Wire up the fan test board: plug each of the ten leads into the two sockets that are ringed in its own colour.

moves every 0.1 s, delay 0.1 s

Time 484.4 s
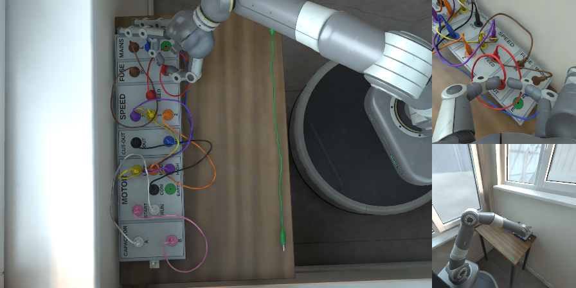C583 R465827335442571460431484571009t500482658i530625657m500515660r470625657e577735311

Rm500495500
R500500500t500498500
Rt500500501m500500501
Rt500504499i500498502m500496498r500499501
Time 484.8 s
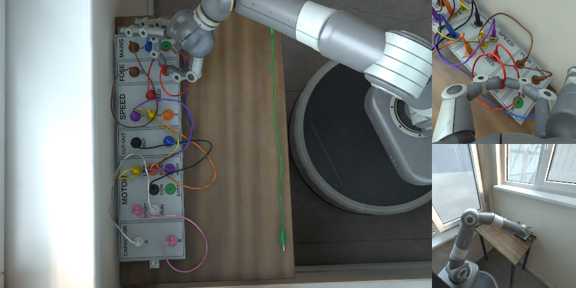C583 R465827336442571460431484571005t500481658i530625657m500510660r470625657e577735311

Ri500496504r500497502
R500501500t500505498i500495504m500495497r500496503
R500502500t500505498m500494497r500496503
R500503500i500497503r500493506
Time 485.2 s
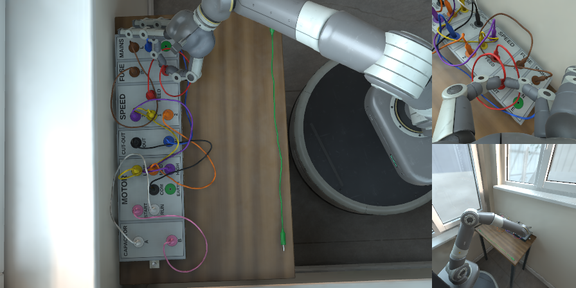C583 R465827335442571460431484571005t500482658i530621660m500510660r470622659e577735311

R499505500t500506497i500494504m500493496
R499507500i500494505m500492495r500493505
R499508500t500507497i500496503m500491495r500497502
R499510500i500497502m500490495
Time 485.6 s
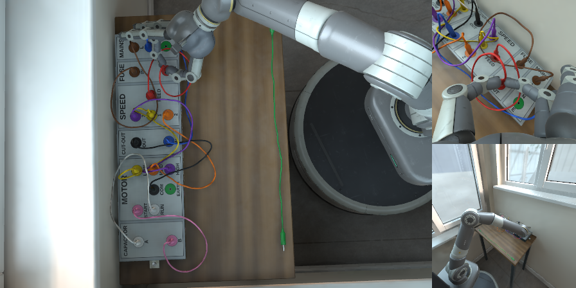C583 R465828335442571460431484571005t500482658i530615665m500511660r470615665e577735311

R499512499t500508496i500499500m500489495r500499500
R499512499i500499500m500488495
R499512499t500509496m500488495
Ri500499501m500487494
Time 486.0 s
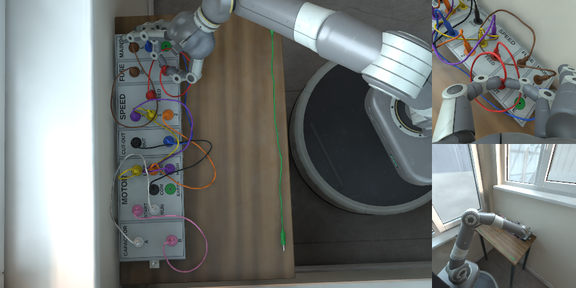C583 R465829335442571460431484571005t500482658i530613666m500511659r470612666e576736311

R498512499
Rt500510495m500485493r500499501
hold
Rt500511495i500498501m500484493r500498502
R498507499
R498501500t500512494i500498501m500483492r500498501
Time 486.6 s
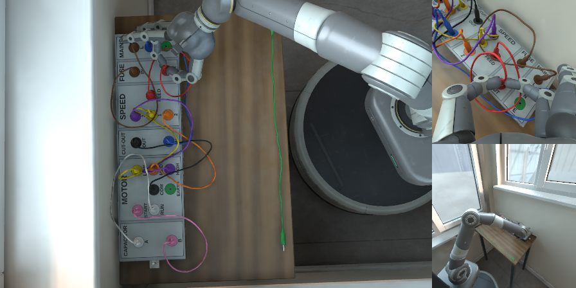C583 R465829335442571460431484571005t500482658i530611667m500511658r470611667e576736311

R498499500t500509495i500502499m500487494r500501499
Rt500504497i500509494m500497498r500509494
Rt500499499i500513491m500505501r500513491
Rt500498499i500512490m500507501r500512490
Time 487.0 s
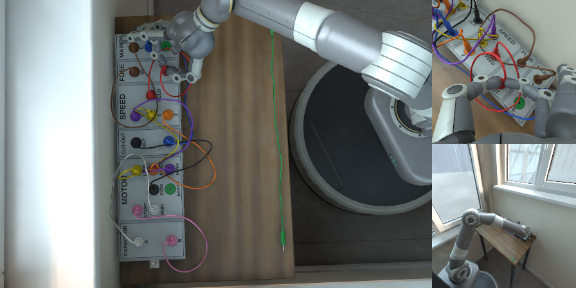C583 R465829336442571460431484571005t500482658i530615665m500511659r470616664e576736311

Rm500508502
hold
Rt500499500i500502499m500502500r500505496
R500499500t500499500m500501500r500505496
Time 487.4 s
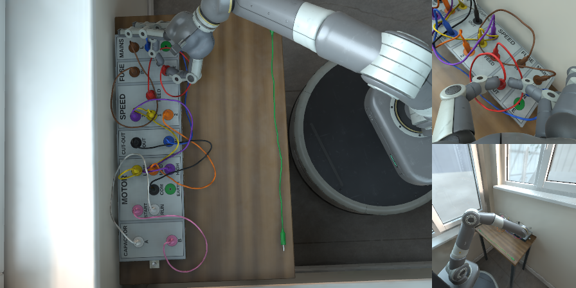C583 R465829335442571460431484571014t500480658i530624657m500518660r470620661e576736311

R505493504
R511485509
R517478511
R521475509
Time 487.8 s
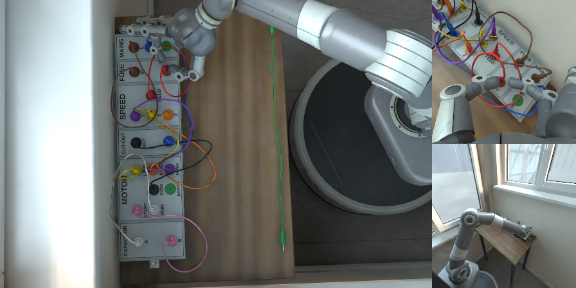C583 R468825338442571460431484571015t500480657i530625657m500518660r470624657e581733312

R527473509504499498500
R533472511509499496500
R538479512515498494500
R540490514521497492500
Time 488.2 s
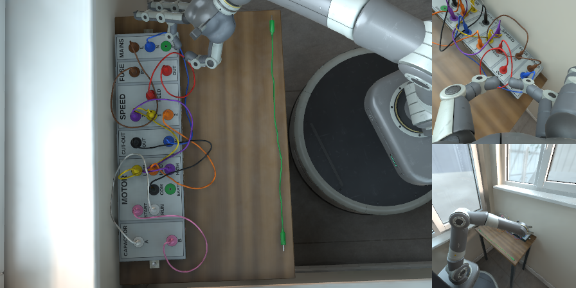C583 R479814342444575464431481569015t500479657i530625657m500518660r470625657e593728313

R538497515523497490500
R535499514523497489500
R532499513523497488500
R531500512523496487500
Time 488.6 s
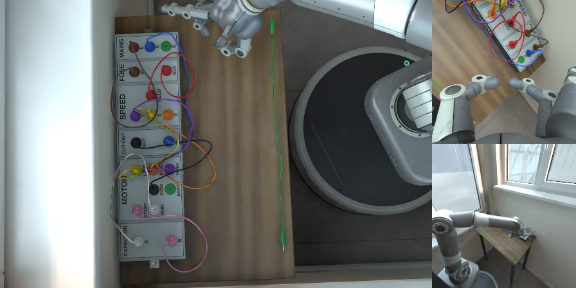C583 R498812349457590492424469557016t500479657i530625657m500518660r470625657e616723316

R530500512522496486500
R531500512523496485500
R536501513525495482500e507500497
R539504515525495479500
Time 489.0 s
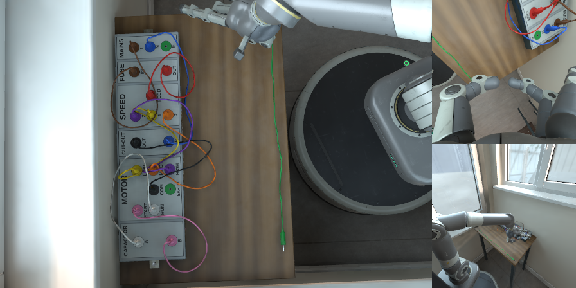C583 R510812355473595517416468543016t500479657i530625657m500518660r470625657e622723318

R540515517525495478500
R536526515522495479500
R526537510516497484500
R515542505510499489500
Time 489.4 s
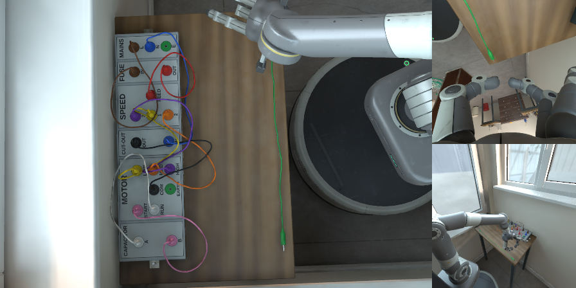C583 R528818362497587548405482527016t500479657i530625657m500519660r470625657e621723316

R506534502505500494500
R502521500
R501510500
hold
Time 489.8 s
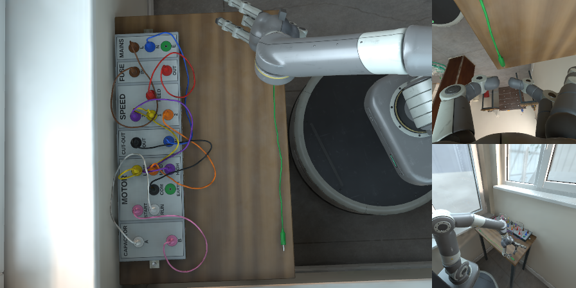C583 R532832364506582557404490525016t500479657i530625657m500519660r470625657e612724312

hold
R501507498500496500500
R501515497500493500500
R500520497500495500500
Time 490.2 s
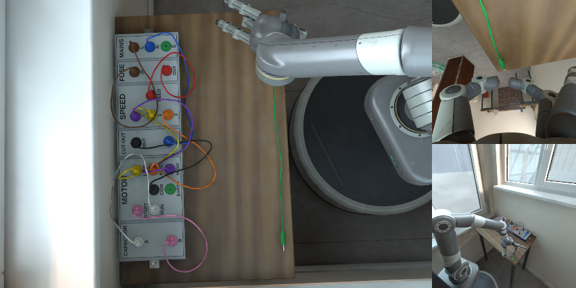C583 R532835364503582557403490521016t500479657i530625657m500519660r470625657e611724312

R499520498500498500500
R500517499
R501512500
R501506500
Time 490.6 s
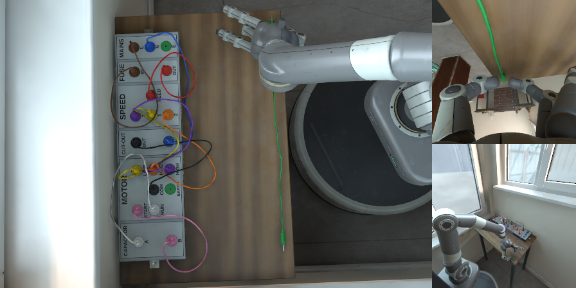C583 R532842363502582557402490518016t500479657i530625657m500519660r470625657e607724311

R500502500
hold
Rt500505500m500495500
hold
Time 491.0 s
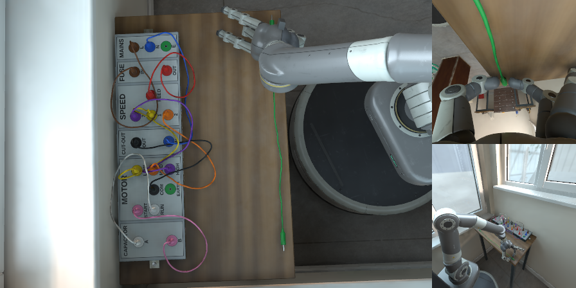C583 R532844363502582557402490518014t500480657i530625657m500518660r470625657e606724311

Rm500495500
Rt500504501m500495500
Rm500495500
Rt500500499m500497498
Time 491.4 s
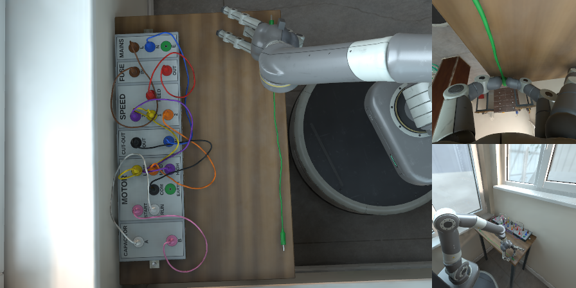C583 R532844363502582557402490518006t500484658i530625657m500513661r470625657e607724311

Rt500504496i500496503m500490493r500497503
Rt500508494i500493506m500484489r500493506
R500497500t500510493i500493506m500483489r500492506
R500491500t500511493i500492506m500482490r500492506
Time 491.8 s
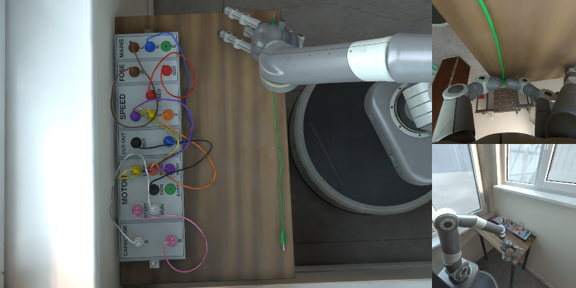C583 R532844363502582557402490518004t500484658i530621660m500512659r470621661e606724311

R500485500t500512493i500492506r500492506
R500480500i500492506r500492505
R500479500i500492505r500492505
R500482500i500492505r500492505
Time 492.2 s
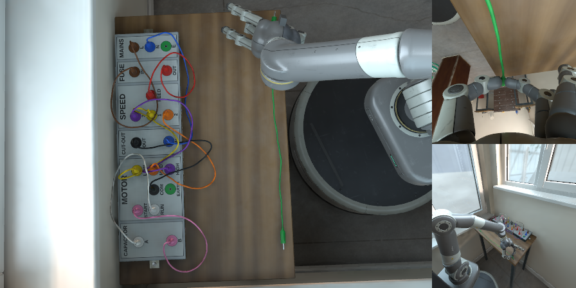C583 R532836363502582557402490518004t500484658i530612667m500512660r470610668e611724312

R500487500500500500500i500492505r500492505
R500492500i500492505r500492505
R499496500i500493504r500492504
R499499500
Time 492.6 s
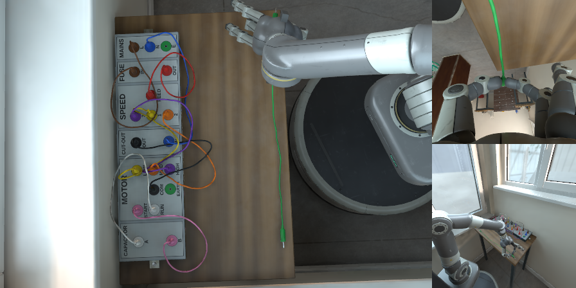C583 R532831363501583556402490518004t500484658i530601674m500512660r470600674e615723313

hold
Ri500498501r500496501
hold
R500504500
R500513500
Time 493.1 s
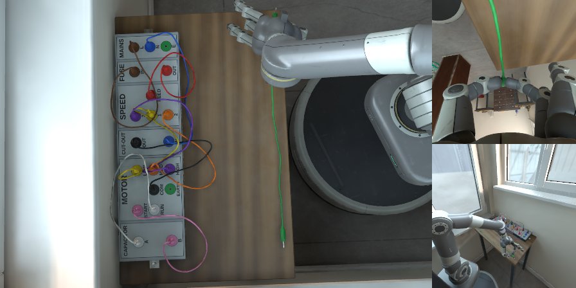C583 R532831363501582557402490518004t500484658i530598675m500512660r470594676e615723313

R500520500
R500523500
R501521500
R500516500
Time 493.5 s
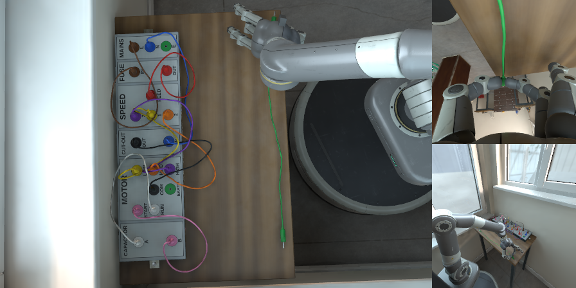C583 R532840363502582557402490518004t500484658i530598675m500512660r470594676e609724311

R501511500t500506496m500491495
Rt500499500m500499500
Rt500498500i500496502m500501500
R499506500t500497500m500503500
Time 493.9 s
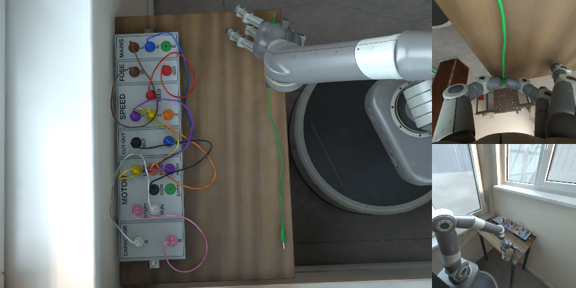C583 R532842363498582557403485518004t500484658i530602673m500511660r470594676e610724312

hold
Rt500499500i500498501m500503500r500502499
R500505502i500499501r500504498
R500505504
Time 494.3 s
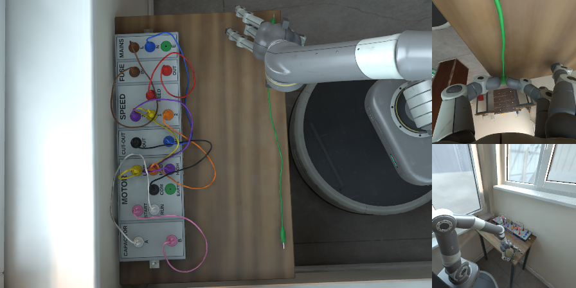C583 R532843363498583556403485518009t500481658i530603673m500514660r470595676e610724312

R500504505t500506500i500521485m500495500r500529482
Rm500495500r500528482
Rm500495500
Rt500500499m500499499
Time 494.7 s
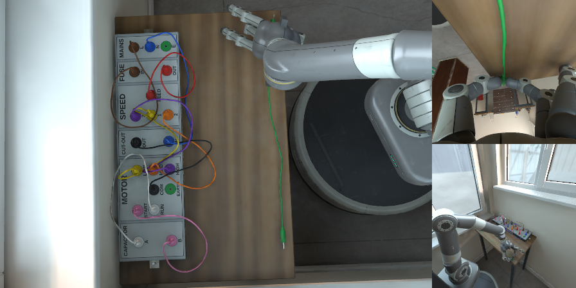C583 R532844364499583556402487517005t500484658i530618662m500513660r470617663e608724311

Rt500504497i500499501m500492495r500499501
Rt500508495i500493505m500485491r500494505
Rt500511493i500493506m500481488r500492506
Ri500492506r500492506
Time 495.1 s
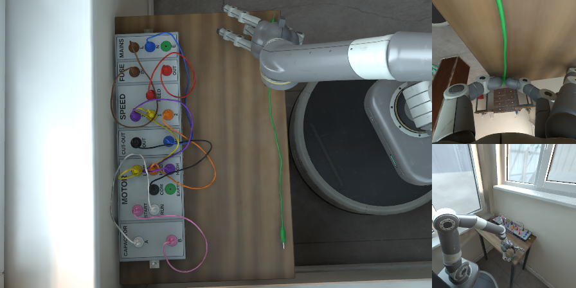C583 R532844364501582557402489518004t500485658i530622660m500513660r470622659e607724311

R501497500t500512492i500492506m500481488r500492506
R501492500r500492505
R500486500i500492505r500492505
R500480500t500509495i500492505m500485492r500492505
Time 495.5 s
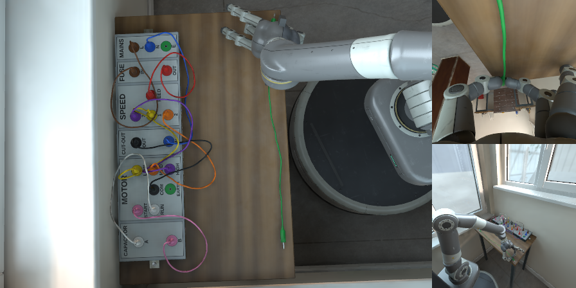C583 R532841364501582557402489518004t500485658i530612667m500512660r470610667e609724312

R500479500t500506496i500492505m500490495r500492505
R500482500i500492505r500492504
R499487500i500492505r500492504
R500492500i500492504r500493504
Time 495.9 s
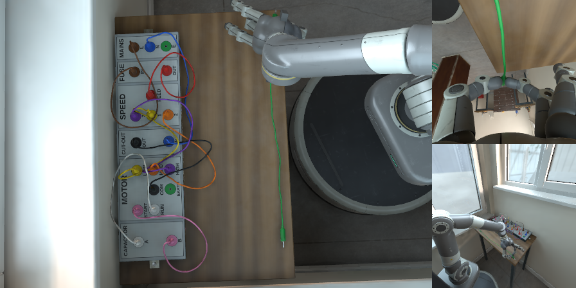C583 R532833364501583556402489518004t500485658i530604672m500512660r470602672e614723313

R500496500
hold
Ri500497501r500498501
hold
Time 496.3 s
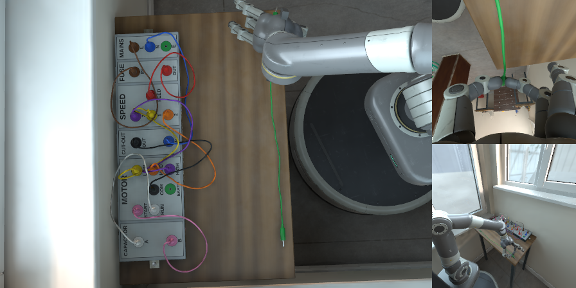C583 R532831364501582557402490518004t500485658i530596676m500512660r470596676e615723314

hold
R494489500496500503500t500508495i500501500m500487492
R488477499492500506500t500509495i500501500m500486492
R483469498486501509500t500511494m500483490
R477465497481502512500t500510494i500499500m500484491
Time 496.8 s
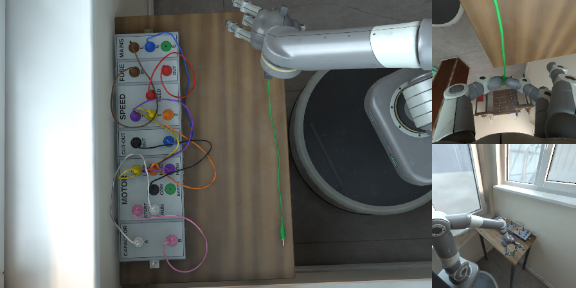C583 R530826364498586552403486518004t500485658i530596676m500512660r470595676e619723315

R472467497477502514500t500512493m500481489
R469473497475503514500t500513491m500479486
R466480496475503513500t500515490m500476484
R465486495475503513500t500517488m500474481
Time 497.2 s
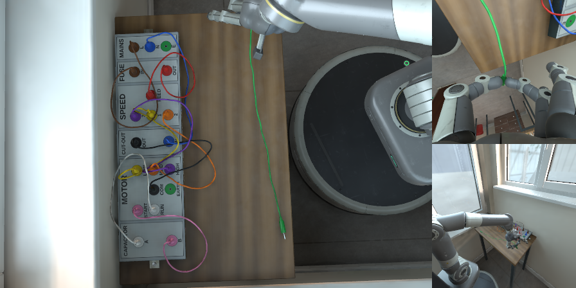C583 R518813362482596522407476528004t500485659i530594676m500512661r470595676e622723317

R466491496475503512500t500518487m500471479
R466495497475503511500
R465497496474502510500
R464498496473502509500m500472479
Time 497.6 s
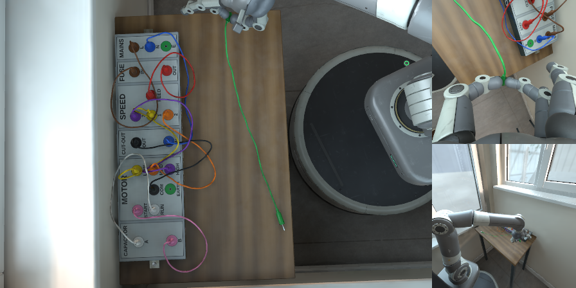C583 R500808358464592483414474543004t500485659i530595676m500512661r470595676e602725316

R461498495472502509500
R458499494471502508500
R455499494472501507500
R453500493473500506500
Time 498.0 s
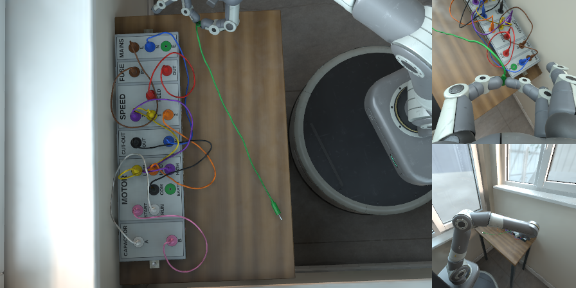C583 R482806355454573450417485554004t500485659i530595676m500512660r470595676e579734323

R460506494478500505500
R470514495485500503500
R483517496492501502500
R494517498497501501500
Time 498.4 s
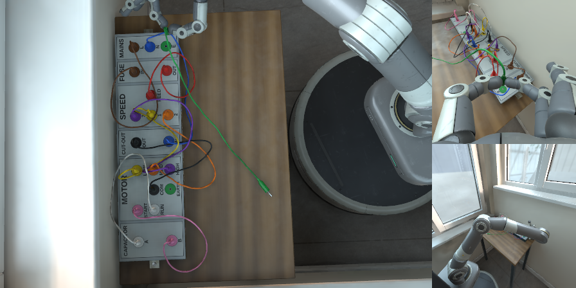C583 R468808352452556432417495556004t500485659i530595676m500512660r470595676e567743330

R500510499m500473480r500499500e495504498
Rt500515490i500497501m500477485r500497501e497502497
Rt500511492i500494503m500482489r500494502
Rt500509494i500496502m500486492r500496502
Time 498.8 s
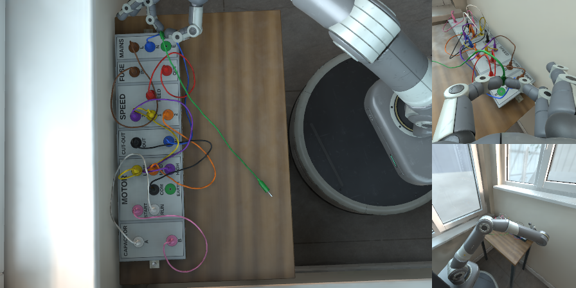C583 R466812352451553431418496556004t500485659i530593677m500512661r470593677e565746331

Ri500499500r500499500
Ri500502499r500503499
hold
R500504500i500503499r500503499
R500510500
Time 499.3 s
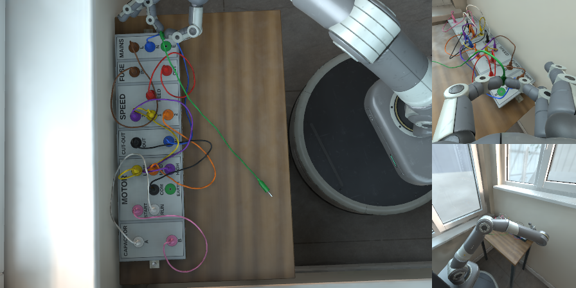C583 R466812352450553431418496557004t500485659i530592677m500512661r470592677e565746331

R500515500
R500519500500500501500
R500519500
R500517500
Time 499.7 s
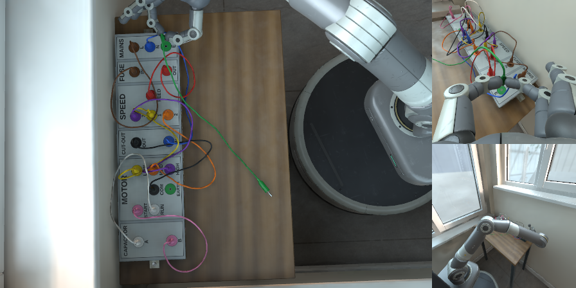C583 R466818352450553431418496556004t500485659i530593677m500512661r470593677e563747331

R500513500
R500509499t500510494m500485491
R500504499
hold
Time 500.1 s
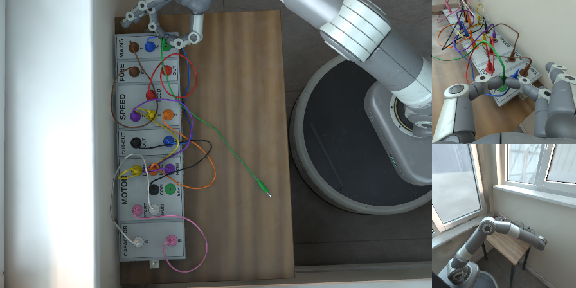C583 R466824352450553431418495557004t500485659i530593677m500512661r470593677e561749332

R500500500
hold
hold
R500501500
R500503500500500499500
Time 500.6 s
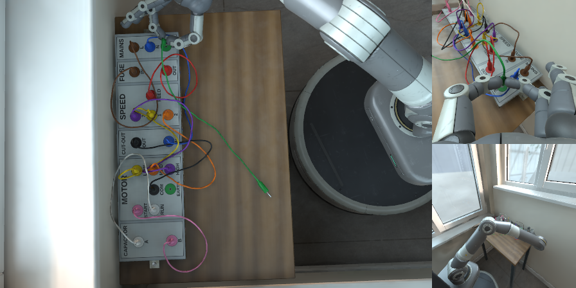C583 R466825352450553431418495557004t500485659i530593677m500512661r470593677e561749332

R500504500
R500503500
R500503500
R500503500
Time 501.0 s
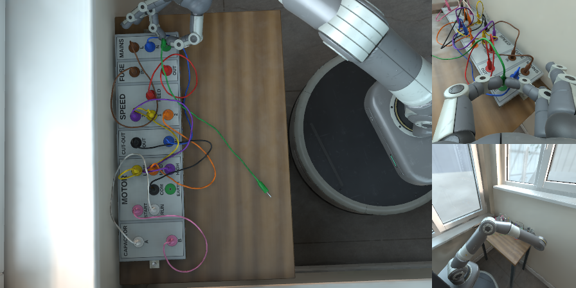C583 R466826352450553431418496557004t500485659i530593677m500512661r470593677e561749332

R500503500
R500504500
R500504500t500512493i500501499m500482489r500501500
R500504500t500514492m500479487
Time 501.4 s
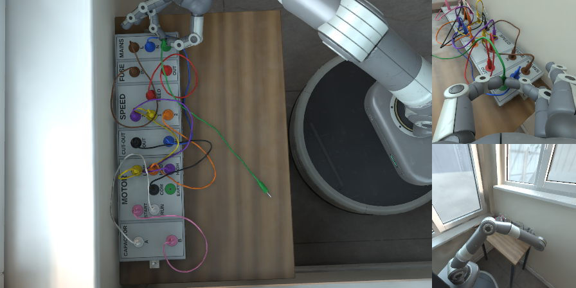C583 R466827352450553431418496557004t500485659i530593677m500512661r470593677e560750332

R500505500t500515490m500477484
R500504500t500517489i500501500m500474482
R500503500t500519488m500472480
R499502500500500500500t500519487m500471479
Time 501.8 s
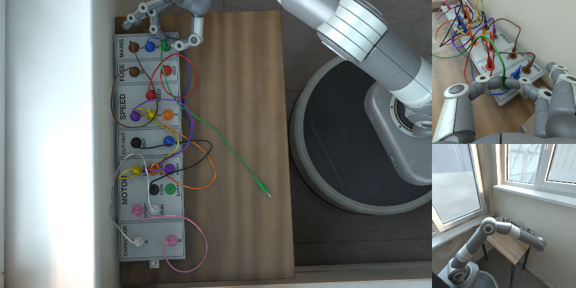C583 R466828352450553431418496557004t500485659i530594676m500512661r470595677e560750332

hold
R500502500m500470478
R500500500
hold
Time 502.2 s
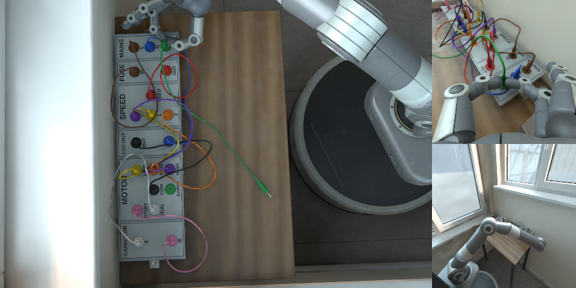C583 R466828352450553431418496557004t500485659i530595676m500512661r470595677e560750332

hold
hold
Rt500520486
Rt500516489i500505497m500475483r500506497
Rt500507494i500517491m500489492r500517491
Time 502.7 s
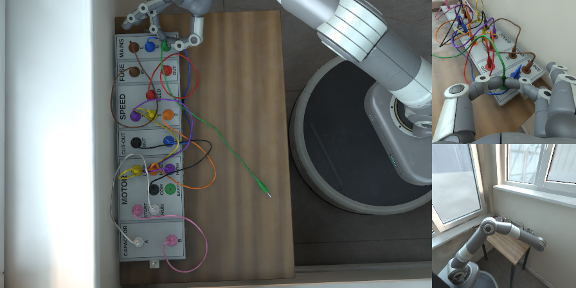C583 R466828352450553431418496557003t500485659i530595676m500512661r470595677e560750332

Rt500498498i500522487m500502498r500523486
Rt500496499i500521486m500505499
Ri500515488m500506500r500513490
Ri500510492m500506501r500510492
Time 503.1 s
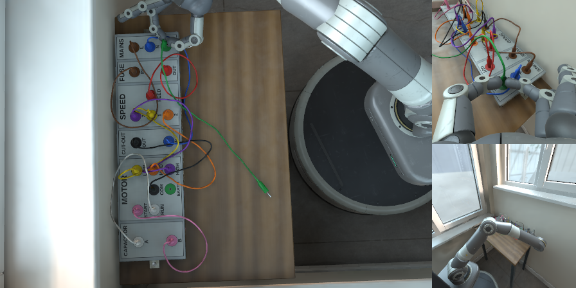C583 R466828352450553431418496557006t500484657i530615665m500513659r470615665e560750332

hold
hold
R499499499506501499500
R497498497513501498500
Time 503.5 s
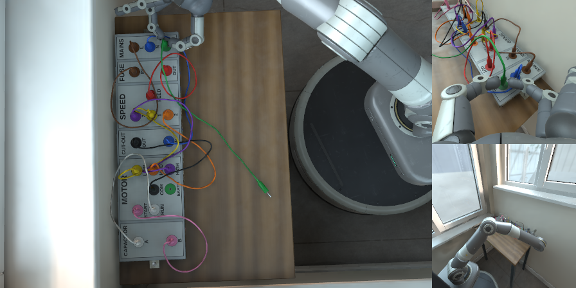C583 R466828352450553431418496557014t500481658i530625657m500518660r470625657e560750332

R497496495517501498500
R497495496517502497500m500499500
R498496498512501498500
R499498499
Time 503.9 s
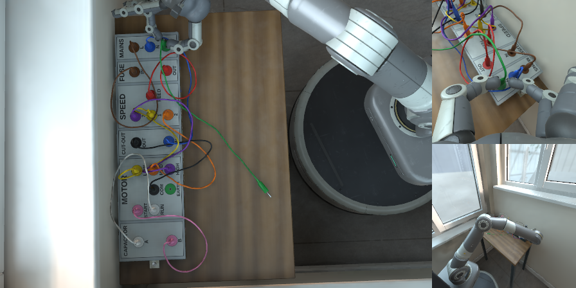C583 R464827351451570447419485556013t500481658i530625657m500518660r470625657e564744322

hold
hold
R499500499t500502500m500498501
Rt500505500m500495500
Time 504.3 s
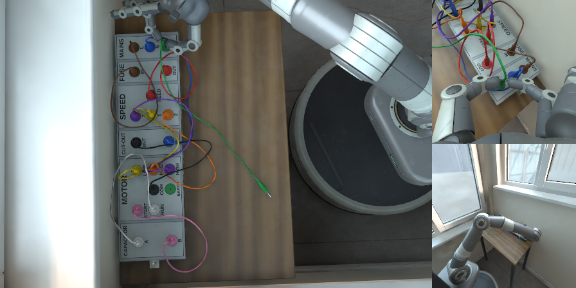C583 R464827351451571449418484556012t500481658i530625657m500517660r470625657e565744321

R499501499
R500501499t500499500m500495500
R500503500m500495500
R500505500t500507496i500497502m500488494r500498502
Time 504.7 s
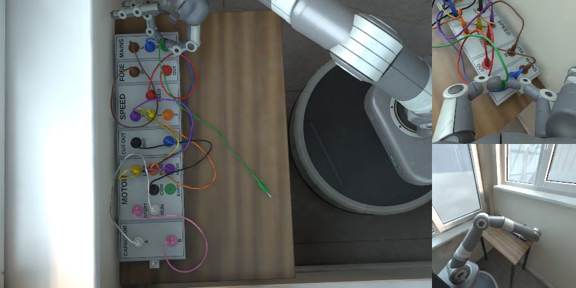C583 R464827350451571449418484556006t500482658i530625657m500512660r470625657e564744321

R500506500t500517490i500494505m500477484r500495504
R500507500t500524485i500493506m500469475r500491507
R500510500i500492506r500492507
R500511500i500492506r500492506
